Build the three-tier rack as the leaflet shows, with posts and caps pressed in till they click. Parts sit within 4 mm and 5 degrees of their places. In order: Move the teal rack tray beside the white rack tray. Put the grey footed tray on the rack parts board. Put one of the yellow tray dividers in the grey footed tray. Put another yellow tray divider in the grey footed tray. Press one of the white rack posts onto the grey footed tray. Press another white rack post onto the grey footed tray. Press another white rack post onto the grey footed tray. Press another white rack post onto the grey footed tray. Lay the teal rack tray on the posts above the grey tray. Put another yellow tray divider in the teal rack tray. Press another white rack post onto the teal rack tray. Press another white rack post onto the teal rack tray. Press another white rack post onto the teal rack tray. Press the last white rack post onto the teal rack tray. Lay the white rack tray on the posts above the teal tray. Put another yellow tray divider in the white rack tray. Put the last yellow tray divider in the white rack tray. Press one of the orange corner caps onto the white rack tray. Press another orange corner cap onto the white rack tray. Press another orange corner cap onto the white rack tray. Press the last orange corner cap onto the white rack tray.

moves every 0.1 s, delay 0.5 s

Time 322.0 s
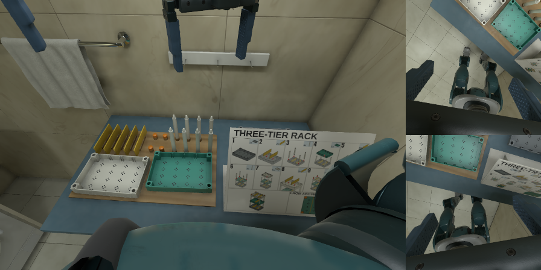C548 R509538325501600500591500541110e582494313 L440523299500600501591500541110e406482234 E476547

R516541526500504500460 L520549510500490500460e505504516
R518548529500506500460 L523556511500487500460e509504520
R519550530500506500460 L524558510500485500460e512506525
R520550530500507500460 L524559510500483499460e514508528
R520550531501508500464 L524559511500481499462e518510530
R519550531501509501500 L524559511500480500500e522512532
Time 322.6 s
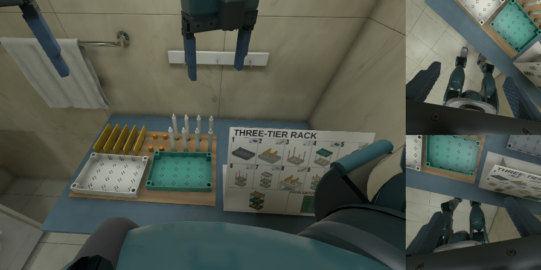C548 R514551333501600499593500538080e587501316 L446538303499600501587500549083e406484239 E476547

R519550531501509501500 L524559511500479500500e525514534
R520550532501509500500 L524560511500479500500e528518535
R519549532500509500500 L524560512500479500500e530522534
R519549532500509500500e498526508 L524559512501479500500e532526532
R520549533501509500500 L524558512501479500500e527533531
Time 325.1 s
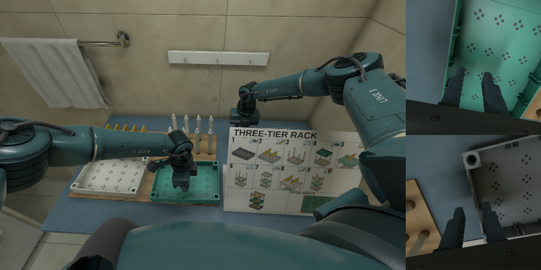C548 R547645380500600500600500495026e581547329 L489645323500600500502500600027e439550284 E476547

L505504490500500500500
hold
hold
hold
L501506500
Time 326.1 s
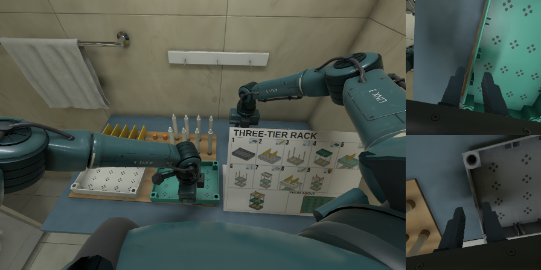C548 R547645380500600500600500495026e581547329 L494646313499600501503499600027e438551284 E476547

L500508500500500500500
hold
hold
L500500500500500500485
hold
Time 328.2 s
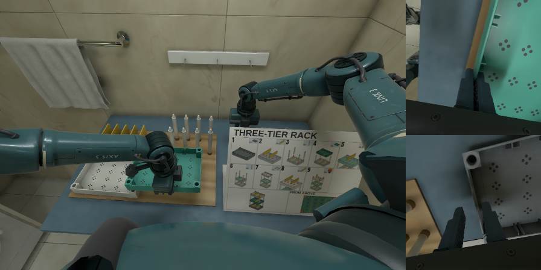C548 R547645380500600500600500495026e581547329 L472635315500600501505499600003e417546277 E476547

L449512506501501500500
L458510505
L468507504e493502493
L479506502
L488503502
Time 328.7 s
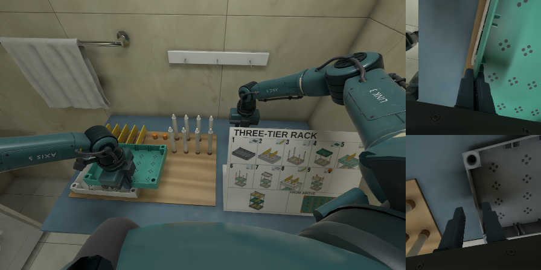C548 R547645380500600500600500495026e581547329 L437638318500600499507501600003e399546265 E476547

hold
hold
L501499500501500501500
hold
hold
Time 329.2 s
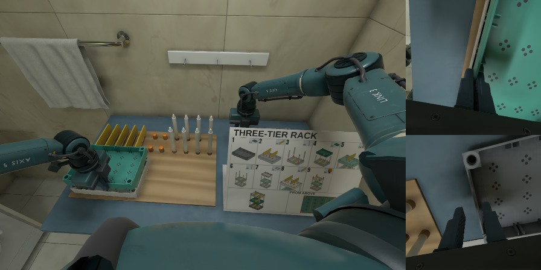C548 R547645380500600500600500495026e581547329 L421642319500600500508500600003e395548261 E476547

L500500500
L500502499
L499504498
L499504498
L499504499
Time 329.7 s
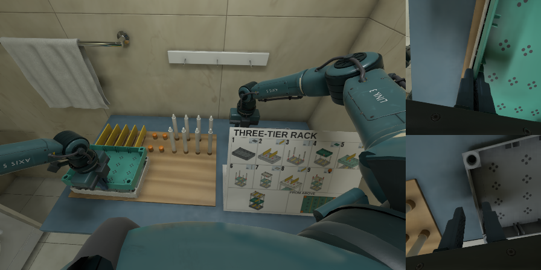C548 R547645380500600500600500495026e581547329 L421642319499600500508500600003e395548261 E476547

L500504500
L500504500
L500504500
L500504500
L501503500
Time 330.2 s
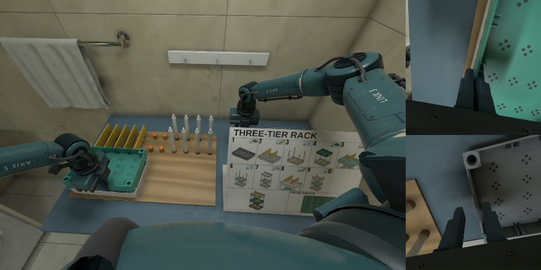C548 R547645380500600500600500495026e581547329 L421644318499600500508500600003e395549260 E476547

L500499500
hold
hold
hold
hold
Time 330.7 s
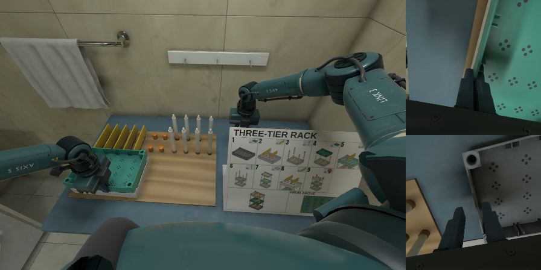C548 R547645380500600500600500495026e581547329 L421646318499600501508499600003e395550261 E476547

hold
L501500499500500500511
hold
hold
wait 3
R501506499 L500493500
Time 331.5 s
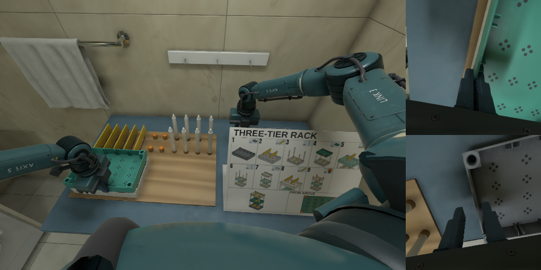C548 R547645380500600500600500495026e581547329 L421646318499600500508500600007e395550261 E476547

R502513497499500499489 L500485500
R502518497 L499480500
R501521498 L498479499500500500514
R500519499 L495481495500501500500
R500515500500499500485 L490483489499503500500
R500508500 L480479479499508499500
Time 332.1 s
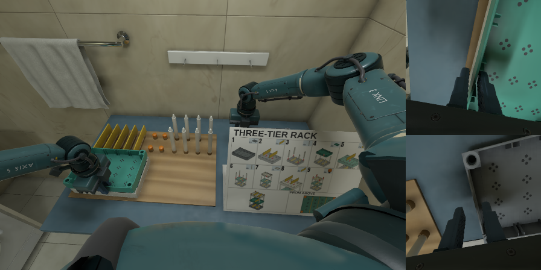C548 R547647380500600500600500495026e580549329 L421644318499600501508500600014e395548260 E476547

L472474470500513499500
L468471466500517500500
L467469464500521500500
L466469463500523500500e481484451
L465470463500524500500e485486449
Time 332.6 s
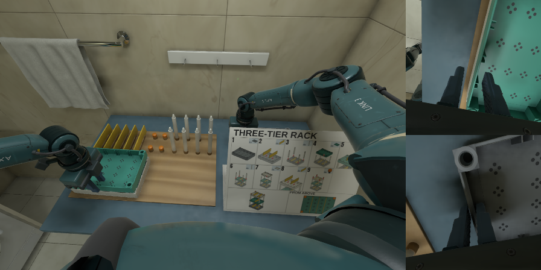C548 R547656379501600499600499495003e577555329 L418633314499600500512500599028e388541253 E476547

L467472464499522499500e489490449
L469473465499519500500
L473476471499515500500
L477479477499510500500
L482484482499506500500
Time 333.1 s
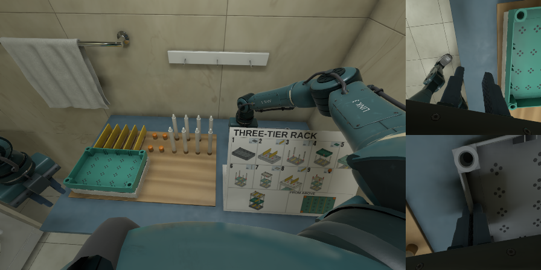C548 R548656379501600499600499495003e577555329 L402618297500600501543499590028e378533231 E476547

L487489487
L493494494
hold
hold
hold
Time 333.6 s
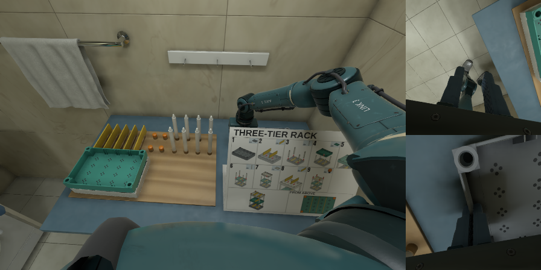C548 R547656379501600499600499495003e577555329 L385603278501600500570499572028e374531205 E476547

R500492500
R500482501
R500469502
R497459503
R488451506
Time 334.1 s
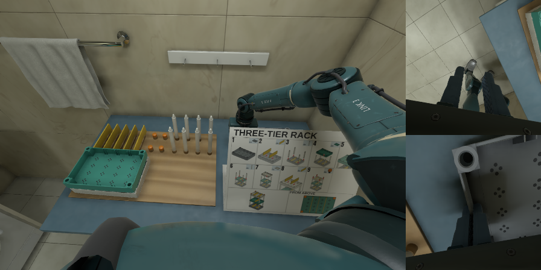C548 R547656379501600499600499495003e577555329 L383601276501600500571500571028e375532202 E476547

R479446510e494472504
R470448511
R463452510
R458456507
R454457503
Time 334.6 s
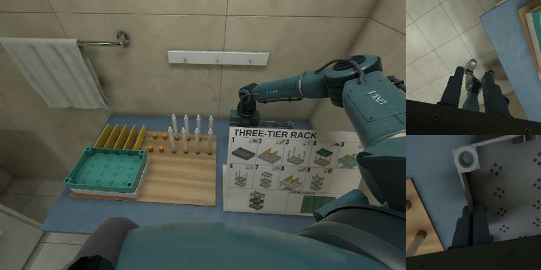C548 R546641380500600499600500495003e582544329 L383601276501600499570500571028e374532203 E476547

R453458498
R453460495
R452462492500500500500
R452464489e466482499
R451465485
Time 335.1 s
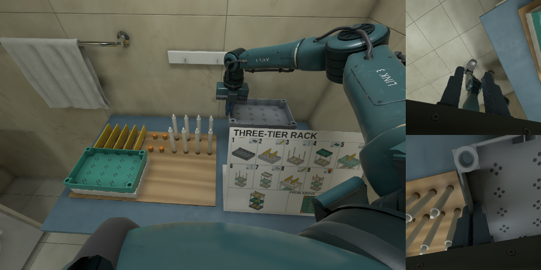C548 R527614385500600499600500495003e570533332 L383601276501600499570500571028e374532203 E476547

R450468481
R451473477
R451477473
R451485467
R453495463
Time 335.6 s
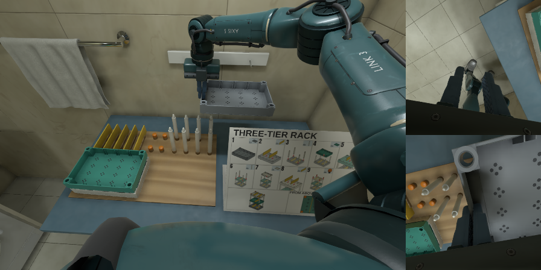C548 R500593381500600499600500495003e552524332 L383601276501600499570500571028e374532202 E476547

R458510459e474498492
R465524459e478504494
R474537461e484509496
R482546465
R490551470
